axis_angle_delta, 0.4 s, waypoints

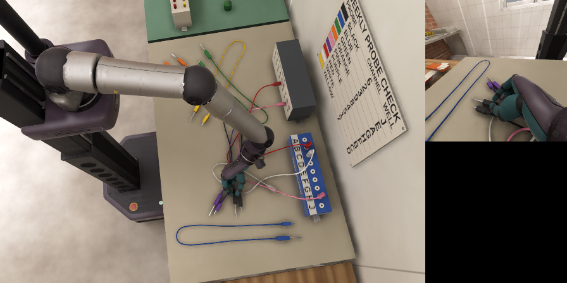R 467 -299 27, -2 -67 -74, -100 3 0, 0, tips 16 37 123, 16 57 124, 7 43 73, -10 40 65, -21 39 58. Base. Camera 422 -490 1168, 0 33 -94, 99 -14 -5

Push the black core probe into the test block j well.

position: 0.0 -0.1 -0.3; gripper: 0.7; thumb: -0.1 -0.6 0.1; index: -0.1 0.5 0.1; middle: 0.0 0.0 0.2; ring: 0.0 0.0 0.2; little: 0.0 0.0 0.2
base: 0.0 0.0 0.0
